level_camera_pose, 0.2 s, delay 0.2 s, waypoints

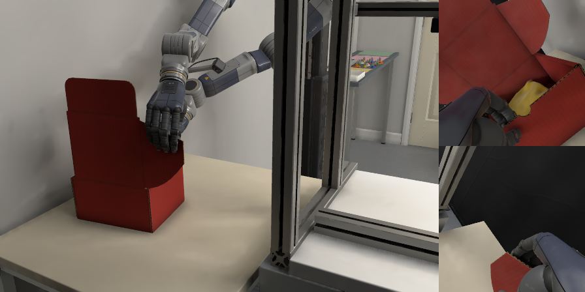R -108 322 915, -5 99 -15, -10 -15 -98, 40, tips 15 19 124, 21 74 125, 4 74 125, -12 75 122, -27 77 109. L -178 447 1111, -15 94 -30, 44 34 83, 0, tips 16 -43 123, 22 -56 125, 3 -56 124, -13 -54 122, -27 -57 108. Base. Camera 549, -1 34 94, 100 3 0
R473580479495599485490485402040t500500500i500500500m500500500r500500500l500500500 L455612528485594470544534583000t500500500i500500500m500500500r500500500l500500500 B500500500

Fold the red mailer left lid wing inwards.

R474581483493598483501483401040t500501500 L455612528485594469544534583000t500483493i499515493m500501500r500502499
